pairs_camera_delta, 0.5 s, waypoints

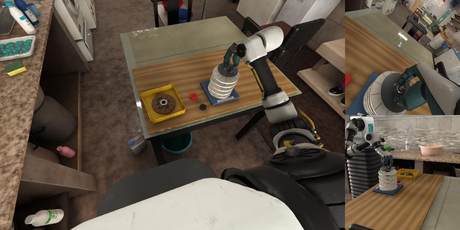R 272 -231 699, -1 51 86, -22 -84 50, 26, tips 15 24 125, 24 66 126, 6 65 125, -10 43 56, -22 42 51. Base. Camera 670, 1 -51 -86

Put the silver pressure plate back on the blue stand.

position x=+1 y=+5 z=+8 rotation rx=+0.0 ry=+0.5 rz=+0.7 grip=-15 thumb thumb_x=+1 thumb_y=+12 thumb_z=-3 index index_x=+0 index_y=-6 index_z=-2 middle middle_x=+0 middle_y=-6 middle_z=-2 ring ring_x=+0 ring_y=+0 ring_z=+0 little little_x=+0 little_y=+0 little_z=+1 | base forward=+0 left=+0 turn_left=+0.0
